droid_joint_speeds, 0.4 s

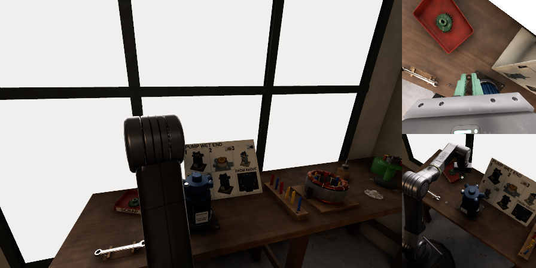R joints -17 30 68 0 82 -24, 577 94 919, 0 1 -100, 67 -75 0, 12. Torso joints 264. Base. Camera -76 -8 1350, 95 -9 -30, -10 -100 0

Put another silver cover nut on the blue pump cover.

[0.29, -0.15, -0.35, -0.01, 0.50, -1.93, 1.00, 0.000, 0.000, 0.000, 0.000]
